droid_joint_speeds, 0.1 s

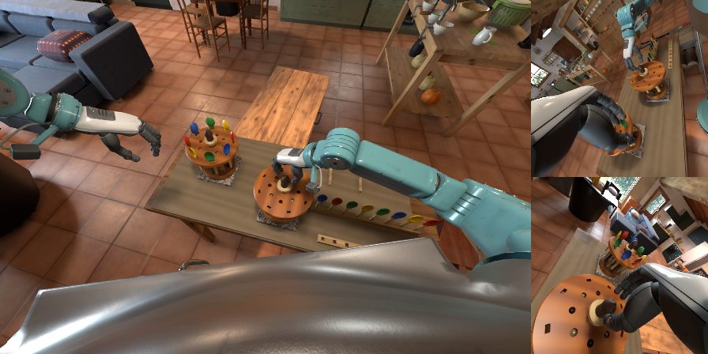R joints 34 43 -55 121 39 -65 21, 385 -112 286, 0 0 -100, 74 68 0, 41, tips 15 19 124, 22 75 125, 4 75 125. L joints 44 60 -34 112 91 -76 -28, 408 249 425, 0 0 -100, -39 92 0, 28, tips 15 -25 125, 22 -68 126, 4 -68 125. Torso joints 520. Base. Camera 87 -9 782, 52 -7 -85, -13 -99 0

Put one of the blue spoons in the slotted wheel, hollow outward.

[-0.14, 0.01, 0.19, 0.08, -0.26, -0.21, 0.62, 0.57, 0.000, 0.000, 0.000, 0.000, 0.000, 0.000, 0.000, 0.000, 0.000, 0.00, 0.00, 0.00, 0.00, 0.00, 0.00, 0.00, 0.71, 0.000, 0.000, 0.000, 0.000, 0.000, 0.000, 0.000, 0.000, 0.000, 0.000, 0.000, 0.000, 0.00]
